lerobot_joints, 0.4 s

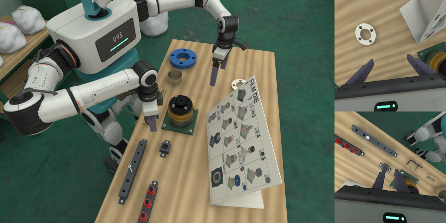R joints 111 39 -102 110 -74 85 25, 414 -146 164, 1 0 -100, -70 72 0, 32. L joints 93 53 -88 97 -88 94 -130, 480 281 128, 0 0 -100, 10 -100 0, 124. Torso joints 387. Base. Camera 734 -472 824, -37 49 -79, 82 58 -3
{"right_j1.pos": 111.3, "right_j2.pos": 38.8, "right_j3.pos": -102.1, "right_j4.pos": 110.4, "right_j5.pos": -74.3, "right_j6.pos": 85.4, "right_j7.pos": 25.1, "right_grip.pos": 25, "left_j1.pos": 93.2, "left_j2.pos": 53.0, "left_j3.pos": -87.9, "left_j4.pos": 97.4, "left_j5.pos": -87.5, "left_j6.pos": 94.2, "left_j7.pos": -130.0, "left_grip.pos": 97, "t1.pos": 386.5, "forward.pos": 0.0, "left.pos": 0.0, "turn_left.pos": 0.0}

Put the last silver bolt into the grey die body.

{"right_j1.pos": 112.5, "right_j2.pos": 55.2, "right_j3.pos": -107.2, "right_j4.pos": 113.0, "right_j5.pos": -77.9, "right_j6.pos": 86.5, "right_j7.pos": 26.5, "right_grip.pos": 25, "left_j1.pos": 93.2, "left_j2.pos": 52.9, "left_j3.pos": -88.0, "left_j4.pos": 97.4, "left_j5.pos": -87.6, "left_j6.pos": 94.1, "left_j7.pos": -129.9, "left_grip.pos": 97, "t1.pos": 387.0, "forward.pos": 0.0, "left.pos": 0.1, "turn_left.pos": 0.0}
